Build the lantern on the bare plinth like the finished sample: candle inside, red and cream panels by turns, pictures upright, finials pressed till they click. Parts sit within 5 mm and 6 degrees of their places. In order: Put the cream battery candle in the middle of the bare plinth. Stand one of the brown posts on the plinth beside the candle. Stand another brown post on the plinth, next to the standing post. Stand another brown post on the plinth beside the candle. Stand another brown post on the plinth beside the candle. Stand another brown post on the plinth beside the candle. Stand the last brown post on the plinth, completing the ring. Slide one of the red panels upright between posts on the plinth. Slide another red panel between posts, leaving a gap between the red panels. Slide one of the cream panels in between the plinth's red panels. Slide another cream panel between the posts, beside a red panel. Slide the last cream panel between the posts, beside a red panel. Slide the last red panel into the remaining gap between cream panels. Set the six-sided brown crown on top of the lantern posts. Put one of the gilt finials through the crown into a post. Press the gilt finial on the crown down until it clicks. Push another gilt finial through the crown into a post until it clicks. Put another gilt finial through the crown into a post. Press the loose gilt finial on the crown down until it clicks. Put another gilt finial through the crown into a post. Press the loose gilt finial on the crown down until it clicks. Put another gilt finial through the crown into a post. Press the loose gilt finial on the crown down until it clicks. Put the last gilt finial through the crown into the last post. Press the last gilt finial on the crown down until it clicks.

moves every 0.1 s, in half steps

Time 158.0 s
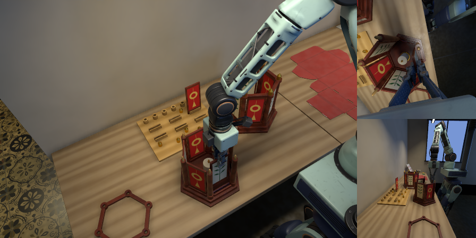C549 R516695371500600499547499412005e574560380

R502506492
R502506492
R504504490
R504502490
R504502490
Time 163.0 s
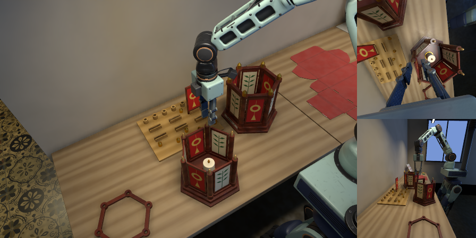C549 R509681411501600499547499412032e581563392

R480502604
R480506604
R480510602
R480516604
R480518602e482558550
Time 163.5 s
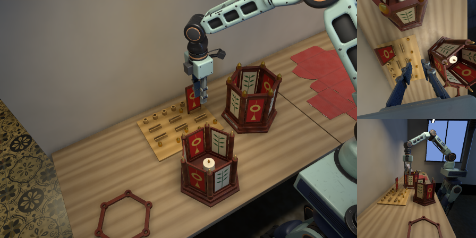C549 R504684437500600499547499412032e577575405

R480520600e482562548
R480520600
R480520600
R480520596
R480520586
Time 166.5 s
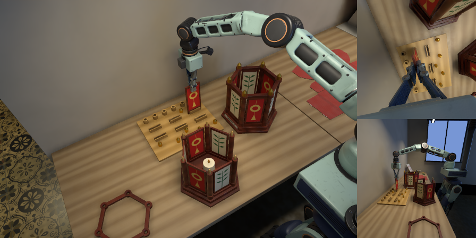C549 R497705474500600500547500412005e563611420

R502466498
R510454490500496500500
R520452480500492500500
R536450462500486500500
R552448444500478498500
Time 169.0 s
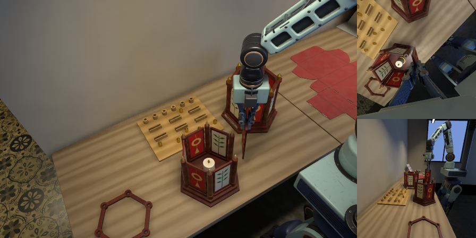C549 R538677390501600500599499490005e603549371

R476590462500488502500
R476580470500490502500
R486558484
R494540494500496500500
R498518498
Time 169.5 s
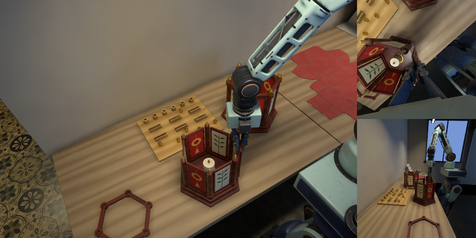C549 R534695385501600499600499497005e590557386

hold
hold
hold
R500500502
hold
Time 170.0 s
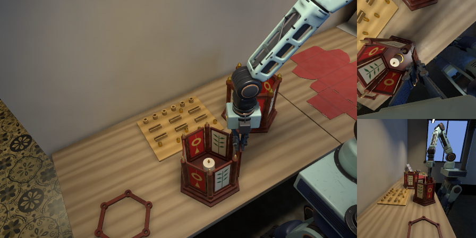C549 R534695385501600500600499497005e590557387

R500500502
R500500502
hold
hold
hold
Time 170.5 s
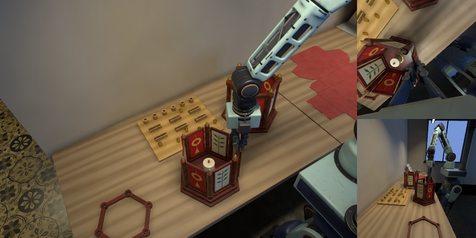C549 R534695385501600500600499497005e590557387

R496502500
R492504498
R490504498
R488502498
R488502496500500502500
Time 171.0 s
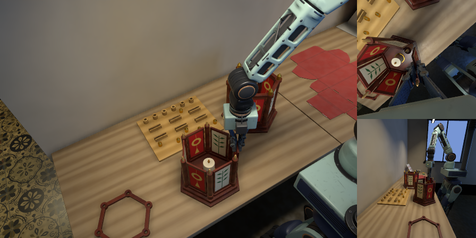C549 R532696385501600500600499497005e588558388

R490502498
R490502500
R490500500
R490500500
R492500500
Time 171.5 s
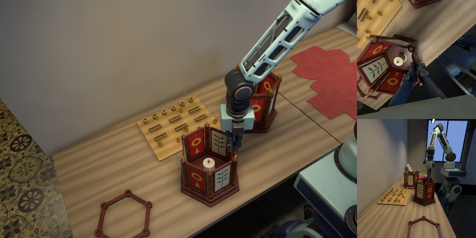C549 R529696385500600500600500497005e586559389

R496502500
R498504500
R498508500
R500510500
R500500500
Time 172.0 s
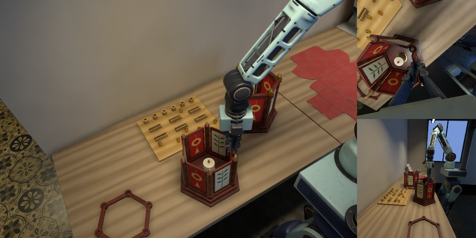C549 R528697385500600499600500497005e585560389

hold
hold
hold
hold
hold
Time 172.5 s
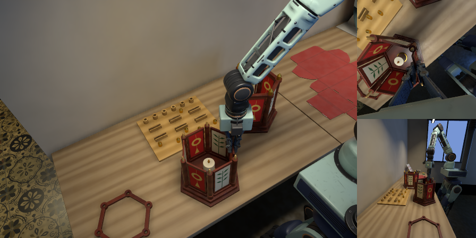C549 R528697385500600500600500497005e586559389

R500494500
R500490500
R500492500
hold
hold
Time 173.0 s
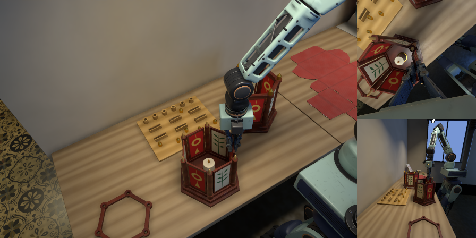C549 R528695385500600500600500497005e586559388

hold
hold
R500500498
hold
hold
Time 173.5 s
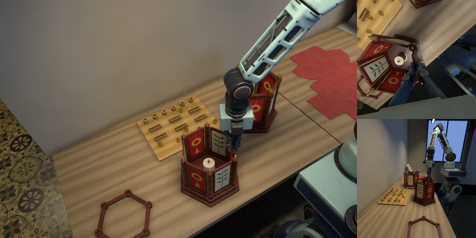C549 R528695384500600500600500497005e586559388

hold
R502500500
R502504500
R502506500
R502506500
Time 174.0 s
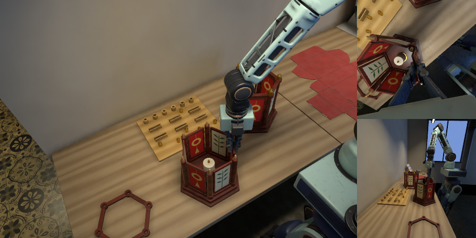C549 R529696384500600500600500497005e586559388

R502508500
R500510500
R500510500
R500508500
R500510500
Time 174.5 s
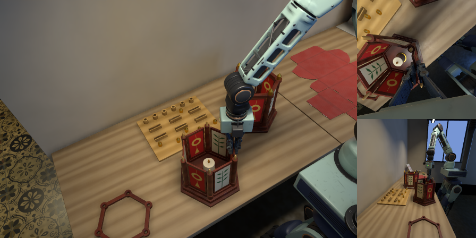C549 R529699384500600500600500497005e585560389

R500510500
R500510500
R500510500
R500508500
R500500500
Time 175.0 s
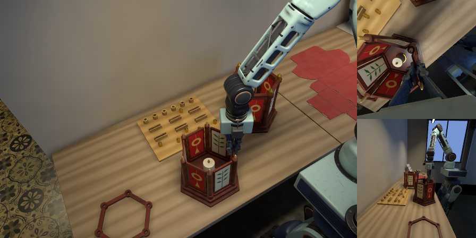C549 R529700384500600500600500497005e583561390

hold
hold
hold
hold
hold
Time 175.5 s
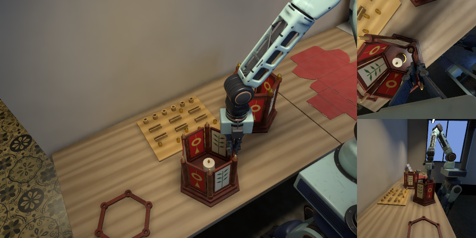C549 R529700384500600500600500497005e583561390

R500500500500500500510
R500500500500500500509
hold
hold
hold
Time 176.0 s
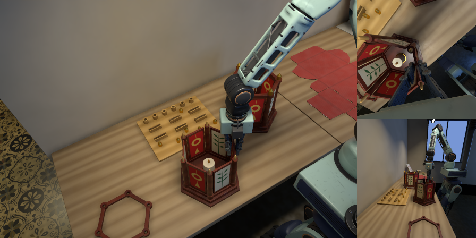C549 R529700384500600500600500497015e583561390

hold
hold
R500498500
R500494500
R500490500
